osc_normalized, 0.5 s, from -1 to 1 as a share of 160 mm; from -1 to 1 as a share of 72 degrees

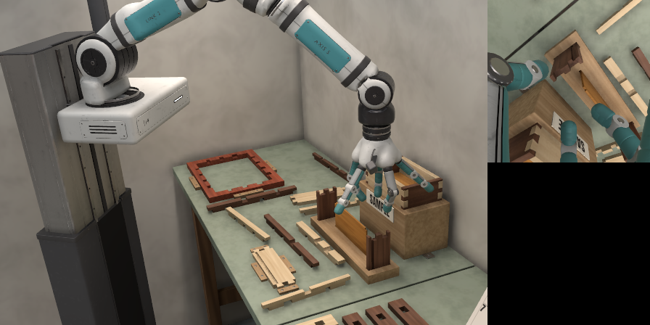R 695 0 208, 0 0 -100, -59 81 0, 57, tips 0 -44 147, 113 -37 129, 19 26 147, -19 26 147, -113 -37 129. Camera 805 -1127 787, -32 86 -39, 95 31 -10

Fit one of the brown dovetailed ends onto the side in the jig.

[0.009, 0.009, 0.000, 0.005, 0.002, 0.002, 0.59, 0.000, 0.082, -0.023, -0.008, 0.001, 0.006, -0.029, -0.041, -0.023, 0.029, -0.041, -0.023, 0.008, 0.001, 0.006]
